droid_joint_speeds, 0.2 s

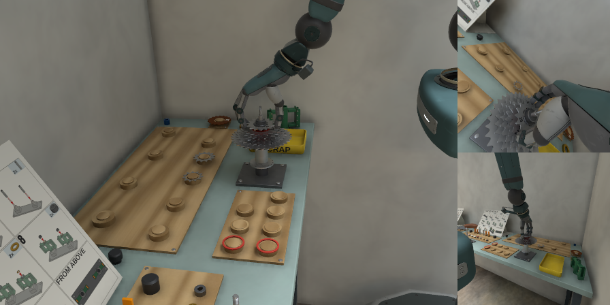R joints 2 19 138 -15 -3, 492 0 137, 1 -3 -100, 100 1 1, 61, tips 15 8 124, 24 84 126, 7 84 125. Torso joints 630. Base. Camera 329 951 533, 22 -87 -44, -97 -22 -5

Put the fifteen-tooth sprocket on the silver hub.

[0.02, 0.02, 0.00, -0.03, 0.08, 0.52, 0.000, 0.000, 0.000, 0.000, 0.000, 0.000, 0.000, 0.000, 0.000, 0.000, 0.000, 0.000, 0.00]
